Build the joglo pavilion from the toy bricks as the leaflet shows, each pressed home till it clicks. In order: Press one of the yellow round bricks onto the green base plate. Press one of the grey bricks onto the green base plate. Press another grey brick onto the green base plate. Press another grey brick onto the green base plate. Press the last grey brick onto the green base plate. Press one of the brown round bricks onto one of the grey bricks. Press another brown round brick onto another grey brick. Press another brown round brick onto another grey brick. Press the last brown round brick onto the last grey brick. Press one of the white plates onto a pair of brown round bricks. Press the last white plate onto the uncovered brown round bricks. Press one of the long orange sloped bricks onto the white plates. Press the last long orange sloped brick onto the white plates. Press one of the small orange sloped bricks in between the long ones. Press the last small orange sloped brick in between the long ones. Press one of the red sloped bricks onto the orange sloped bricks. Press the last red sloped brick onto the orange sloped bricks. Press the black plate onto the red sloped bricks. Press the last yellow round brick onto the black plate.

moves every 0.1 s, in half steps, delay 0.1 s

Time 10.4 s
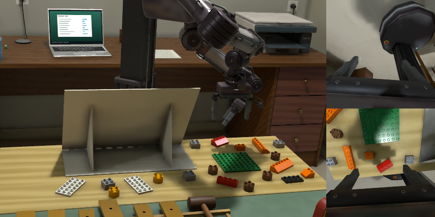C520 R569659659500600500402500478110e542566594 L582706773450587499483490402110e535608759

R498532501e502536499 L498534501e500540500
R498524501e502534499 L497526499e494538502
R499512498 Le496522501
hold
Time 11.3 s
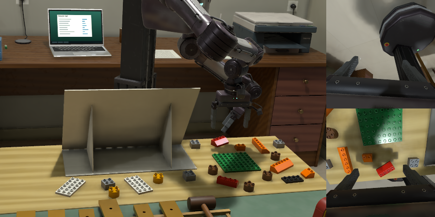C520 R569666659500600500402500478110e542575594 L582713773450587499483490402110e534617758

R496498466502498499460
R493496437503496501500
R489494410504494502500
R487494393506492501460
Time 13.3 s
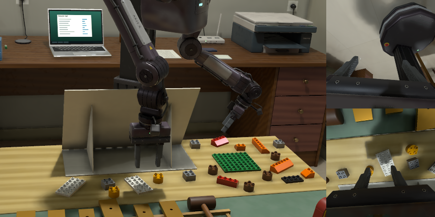C520 R496668576500600503403500476050e463534588 L582713773450587499483490402110e534618758

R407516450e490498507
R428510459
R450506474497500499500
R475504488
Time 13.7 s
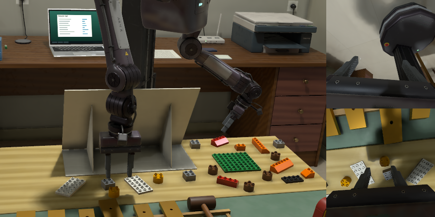C520 R478672566500600501403500477050e461532590 L582713773450587499483490402110e535617758

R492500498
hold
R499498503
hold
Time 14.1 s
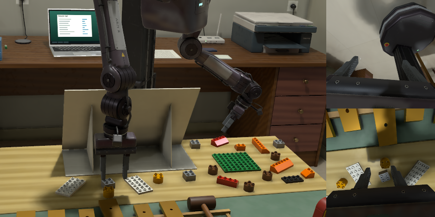C520 R476672565500600500403500477050e461532590 L582713773450587499483490402110e535617758

hold
R487512499
R473526497
R468540495
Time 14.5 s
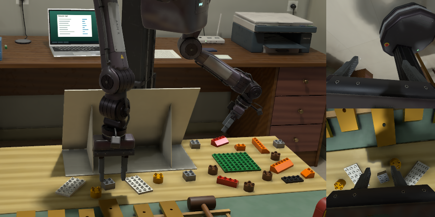C520 R474674564500600500403500477050e461533589 L582713773450587499483490402110e535617759

R472548495
R484538499e537530477
R501498502
hold
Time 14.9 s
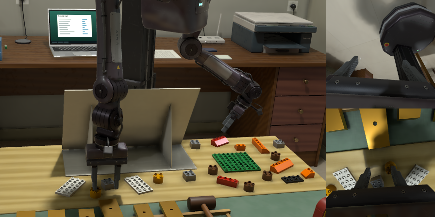C520 R470680564500600500403500477050e466538586 L582713773450587499483490402110e535617758

R498500501500500500500
hold
R499500503
hold
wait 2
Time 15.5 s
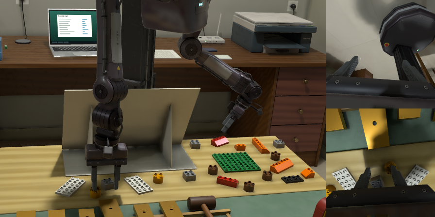C520 R470680564500600500403500477050e466538586 L582713773450587499483490402110e535617758

R499488503
R499472503e493476507
R498462501e488472511
R498462504
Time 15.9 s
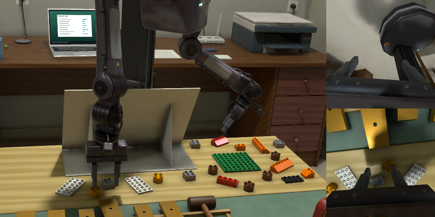C520 R470676564500600500403500477050e465535587 L582713773450587499483490402110e534618758

R501474502
hold
R500496500
hold
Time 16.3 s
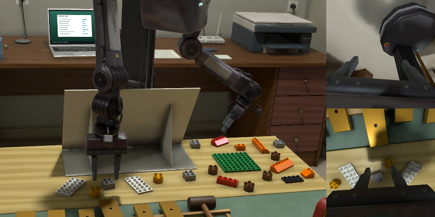C520 R470672564500600500403500477050e462531589 L582713773450587499483490402110e535617758

hold
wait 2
R499498506
hold
hold
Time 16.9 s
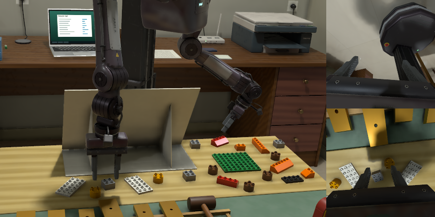C520 R470672564500600500403500477050e462531589 L582713773450587499483490402110e535617759

R497498502
R494498502
hold
hold
R499498503
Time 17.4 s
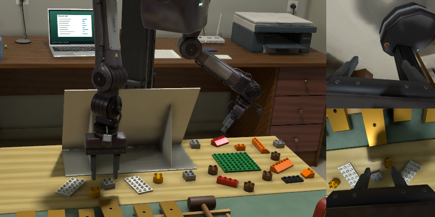C520 R469672564500600500403500477050e462531589 L582713773450587499483490402110e535617758

hold
R497502502
R487512499
R478526496
R473540497500498500500
R476548497e541542472
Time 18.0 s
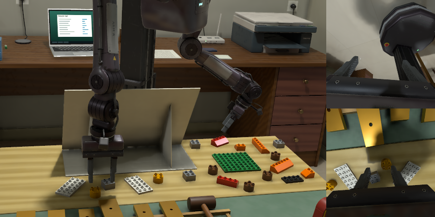C520 R467675563500600500403500477050e464533588 L582713773450587499483490402110e535617758

R484540499e539536476
R494526502e527528486
R501510502499500498500
hold
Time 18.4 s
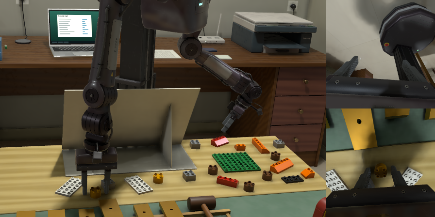C520 R464684562500600500403500476050e471541583 L582713773450587499483490402110e535617758

hold
R498498501500500500460
R498498501500500500460
R499498503500500500460
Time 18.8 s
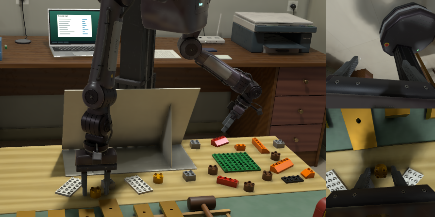C520 R464684563500600500403501477050e472541583 L582713773450587499483490402110e535617759

hold
R499498503500500500462
hold
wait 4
R498482501
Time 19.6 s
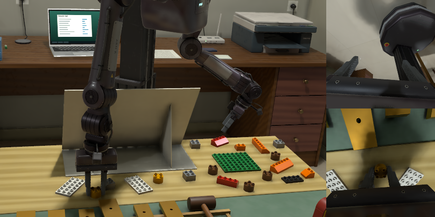C520 R464684563500600500403500477030e471541583 L582713773450587499483490402110e535617759

R499462503
R503444505
R514436510
R536448521
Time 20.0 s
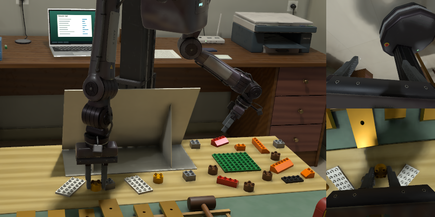C520 R464677563500600500403500477030e467534585 L582713773450587499483490402110e535617759

R559466532500498500500
R583478543
R597482550503498501500
R602484553
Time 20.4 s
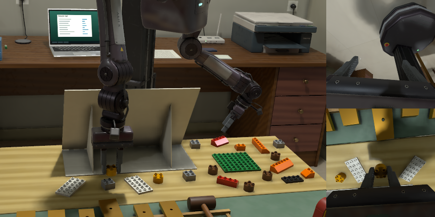C520 R477668569500600500403500476030e464527589 L582713773450587499483490402110e535617759

R603486558503498501500
R605490557
R603492555502496499500
R603496555
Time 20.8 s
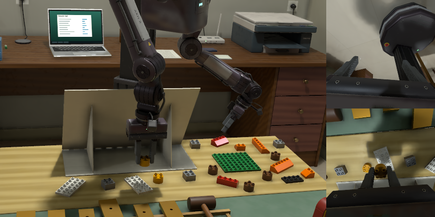C520 R500666581500600502403500474030e466529587 L582713773450587499483490402110e535617758

R603498555501498502500
R603500555501496502500
R603504555
R605508557502498499500
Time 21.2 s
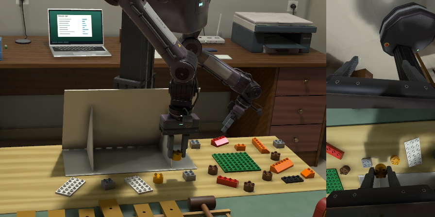C520 R523665593499600503404500471030e474541582 L582713773450587499483490402110e534617758

R602510556
R601512559e590564486
R599514563
R594516566
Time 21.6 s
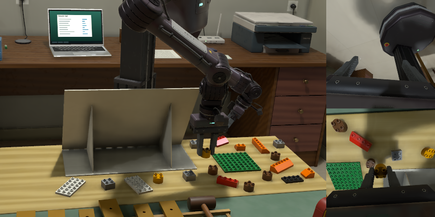C520 R546668606499600504404501471030e491556577 L582713773450587499483490402110e534617758

R584518576497502499500
R575516577496506498500
R563516573496506498500
R540522555497504499500
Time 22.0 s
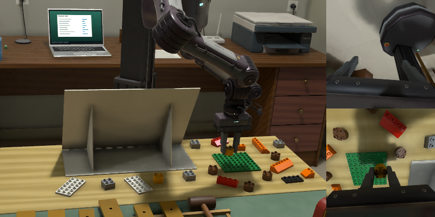C520 R566672621500600502404501473030e513569580 L582713773450587499483490402110e534617758

R523528533497504499500
R510526515
R501518504
R498508501
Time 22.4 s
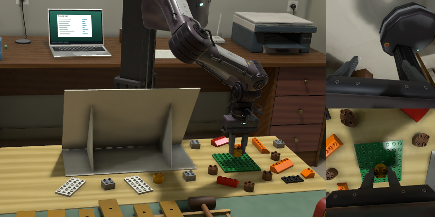C520 R573678630500600500403500475030e522576585 L582713773450587499483490402110e534617758

hold
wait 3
R497500499
R499500498
hold
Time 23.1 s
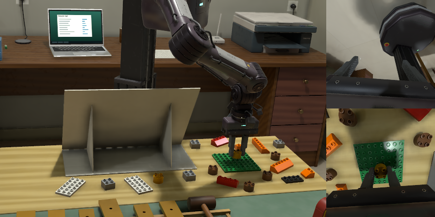C520 R573679630500600500403501475030e522576586 L582713773450587499483490402110e534617758

hold
hold
R499508498
R499516498
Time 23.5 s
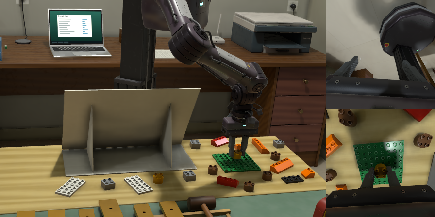C520 R573679629500600500403501475030e522576586 L582713773450587499483490402110e534617758

R500514500
R500506500
R498502501
R498502501
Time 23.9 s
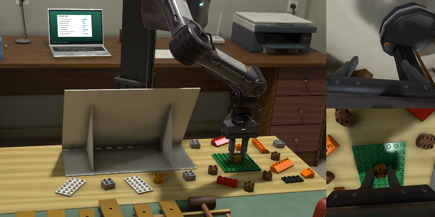C520 R573682629500600501403500475030e522577586 L582713773450587499483490402110e534617758

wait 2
R498506501
R498510501
R498514501
R498518501
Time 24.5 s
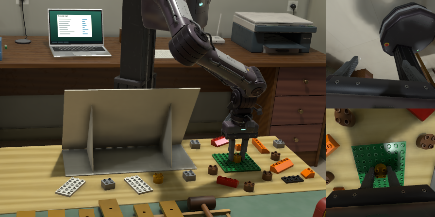C520 R573682629500600500403501475030e522578586 L582713773450587499483490402110e534617758

hold
hold
R498506501500500500510
R498500501500500500514
hold
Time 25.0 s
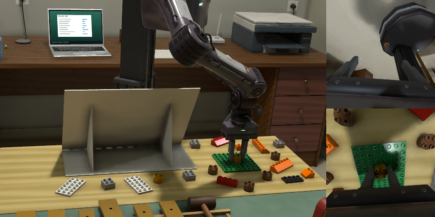C520 R573683629500600500403500475030e523578587 L582713773450587499483490402110e535617758

hold
R498498501
R498494501
R499480498
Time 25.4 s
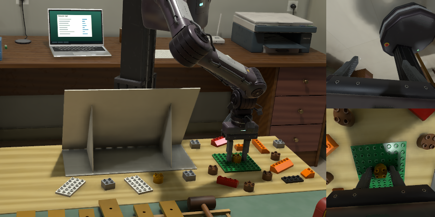C520 R573683629500600500403500475044e523578586 L582713773450587499483490402110e534617758

R498466497500500500506
R490454490500498500500
R477450477501496502500
R461458454503494501500
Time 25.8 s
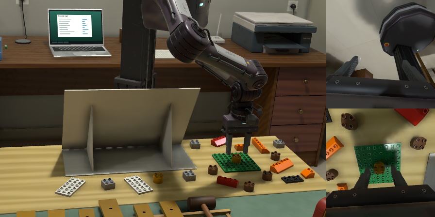C520 R572675627500600500403500474050e521575584 L582713773450587499483490402110e534617758

R446470435503492501500
R427480429503494501500
R414484428501494502500
R406490434498494501500
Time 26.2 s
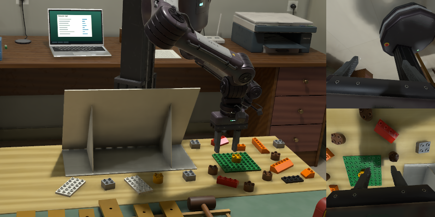C520 R558669613500600502405500470050e505565578 L582713773450587499483490402110e534617758

R403498443
R408504451499498498500
R422510457496498498500
R445518470
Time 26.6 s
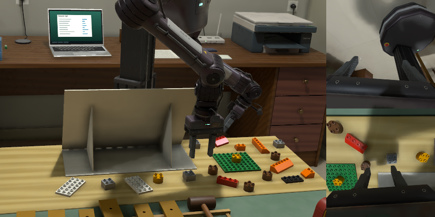C520 R538669600500600501406500467050e486552578 L582713773450587499483490402110e534617758

R466520482
R484512491
hold
hold
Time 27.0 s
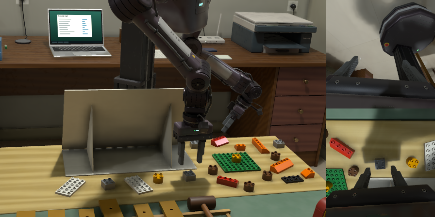C520 R532672596500600500406500467050e481549579 L582713773450587499483490402110e534617758

hold
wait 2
R501500504
hold
R499498503
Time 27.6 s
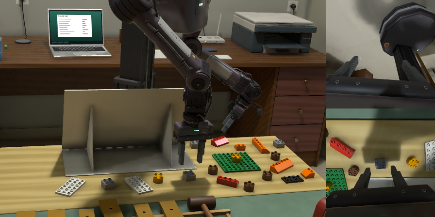C520 R532672597500600500406500467050e481549579 L582713773450587499483490402110e534617758

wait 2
R499514503
R500532500
R500542500500498500500
R499546503
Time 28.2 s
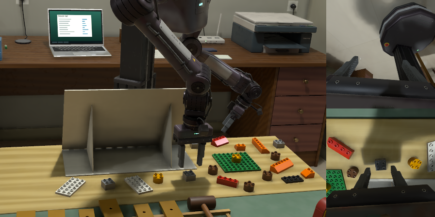C520 R532676596500600500406500467050e483551579 L582713773450587499483490402110e534617758

R499536503
R498522501
R498508501
hold
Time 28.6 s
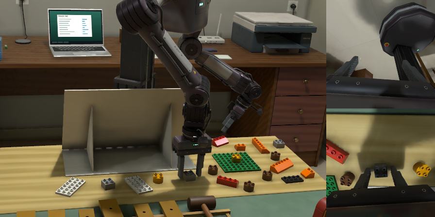C520 R532684596500600500406500466050e487556578 L582713773450587499483490402110e534617758

hold
R499498503500500500460
R499500503500500500460
R501500502500500500460
R498498501
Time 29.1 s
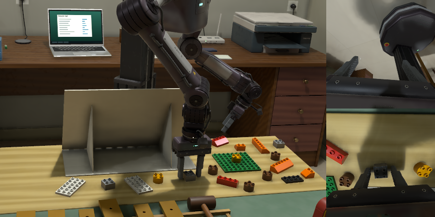C520 R532684597500600500406500466050e487557579 L582713773450587499483490402110e534617758

R498498501500500500460
R498498501500500500469
hold
R499498503
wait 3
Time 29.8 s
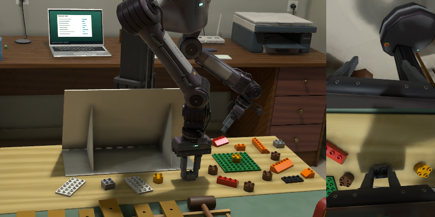C520 R532684596500600500406500466030e487557579 L582713773450587499483490402110e534617758

hold
R498480501
R499458503
R506440505
R518434512500502500500
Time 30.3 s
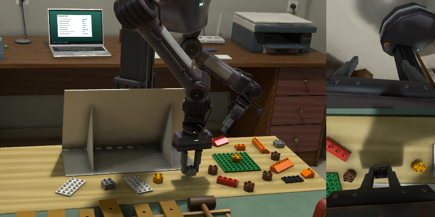C520 R532678597500600500406500466030e485554579 L582713773450587499483490402110e534617758

R544446525
R570466539501504502500
R591482551501506502500e574544491
R601492559500506500500e593550494
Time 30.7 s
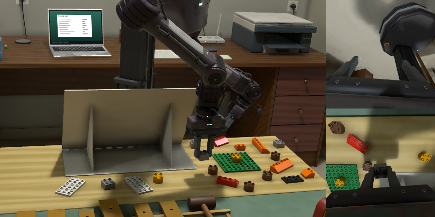C520 R544668603500600501405500469030e487554578 L582713773450587499483490402110e534617758

R597500564500506500500
R583510564500508500500
R557520551499506498500
R533528533499504498500
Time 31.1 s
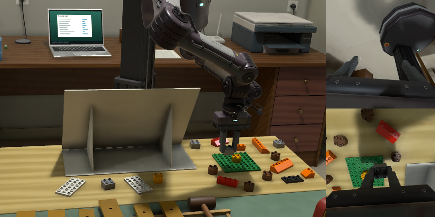C520 R565670616500600501404500473030e507565579 L582713773450587499483490402110e534617758

R512526518499504498500
R503520508
R499510503
hold
